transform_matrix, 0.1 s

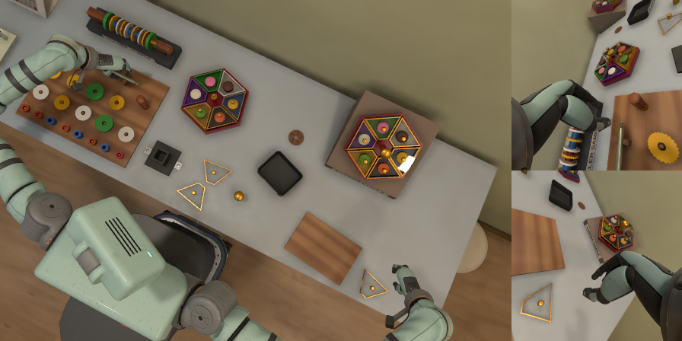R 382 -640 181, -5 -8 -100, 87 48 -8, 11, tips 13 23 104, 13 56 105, 5 36 62. L 543 323 151, 0 0 -100, -69 72 0, 11, tips 13 -22 105, 13 -57 106, 6 -36 62. Base. Camera 302 -224 1279, 15 5 -99, 46 -89 2
right matrix: -0.484 0.874 -0.048 0.382 0.874 0.480 -0.082 -0.640 -0.048 -0.082 -0.995 0.181; gripper: 0.011; thumb: 0.013 0.023 0.104; index: 0.013 0.056 0.105; middle: 0.005 0.036 0.062
left matrix: -0.723 -0.691 -0.001 0.543 -0.691 0.723 -0.001 0.323 0.002 0.000 -1.000 0.151; gripper: 0.011; thumb: 0.013 -0.022 0.105; index: 0.013 -0.057 0.106; middle: 0.006 -0.036 0.062
base: 0.000 0.000 0.000

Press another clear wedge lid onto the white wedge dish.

right matrix: -0.498 0.867 -0.014 0.345 0.867 0.498 -0.015 -0.648 -0.006 -0.020 -1.000 0.159; index: 0.013 0.055 0.105
left matrix: -0.723 -0.690 -0.002 0.543 -0.690 0.723 -0.001 0.323 0.002 0.000 -1.000 0.151; gripper: 0.012; index: 0.013 -0.056 0.106
